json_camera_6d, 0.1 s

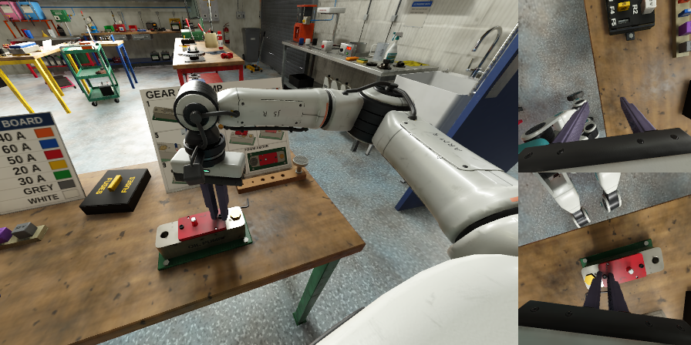R -94 97 458, 0 76 65, -99 -8 9, 14. L -409 219 264, 0 76 65, -30 -62 73, 74. Base. Camera 459, 0 -76 -65
{"right": {"position": [-0.094, 0.097, 0.458], "rotation": [-0.117, 0.641, -0.758, -0.993, -0.079, 0.086], "gripper": 0.014}, "left": {"position": [-0.409, 0.219, 0.264], "rotation": [-0.953, 0.195, -0.233, -0.304, -0.617, 0.726], "gripper": 0.074}, "base": [0.000, 0.000, 0.000]}

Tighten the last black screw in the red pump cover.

{"right": {"position": [-0.094, 0.097, 0.458], "rotation": [0.348, 0.605, -0.716, -0.938, 0.222, -0.268], "gripper": 0.014}, "left": {"position": [-0.409, 0.219, 0.264], "rotation": [-0.953, 0.194, -0.232, -0.303, -0.616, 0.727], "gripper": 0.074}, "base": [0.000, 0.000, 0.000]}
